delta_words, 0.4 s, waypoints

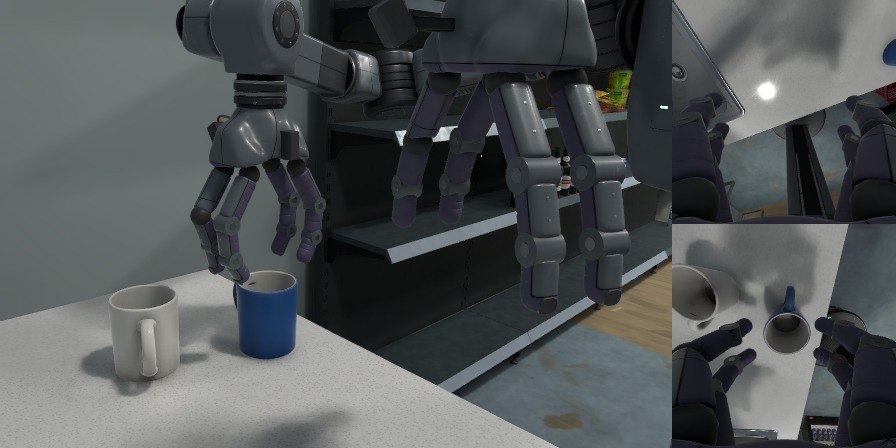R -85 223 647, 0 100 0, 66 0 75, 78, tips 23 -49 176, 22 49 176, -22 51 176, -22 -49 176. L 109 113 381, 0 100 0, -32 0 95, 151, tips 22 88 176, 22 -88 176, -22 -88 176, -22 88 176. Camera 347, 1 27 96, 100 -3 0

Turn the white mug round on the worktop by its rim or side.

R left 25 up 16 near 12 ccw 30 open 2t500499500i500501500m500499500r500500500 L right 0
